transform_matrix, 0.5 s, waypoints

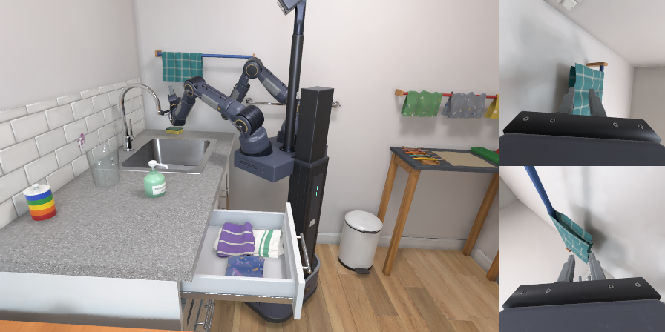R 597 34 1207, 84 8 54, 49 -53 -69, 26. L 745 184 1202, 67 -27 69, -50 53 69, 26. Base. Camera -816 1123 1451, 63 -67 -39, -72 -69 3
right matrix: -0.227 0.495 0.839 0.597 -0.845 -0.528 0.083 0.034 0.484 -0.690 0.538 1.207; gripper: 0.026
left matrix: 0.549 -0.496 0.672 0.745 0.806 0.527 -0.269 0.184 -0.220 0.690 0.689 1.202; gripper: 0.026
base: 0.000 0.000 0.000

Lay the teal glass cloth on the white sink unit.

right matrix: -0.250 0.524 0.814 0.628 -0.821 -0.561 0.109 0.024 0.514 -0.641 0.570 1.221
left matrix: 0.560 -0.519 0.646 0.781 0.793 0.561 -0.237 0.177 -0.239 0.645 0.726 1.215
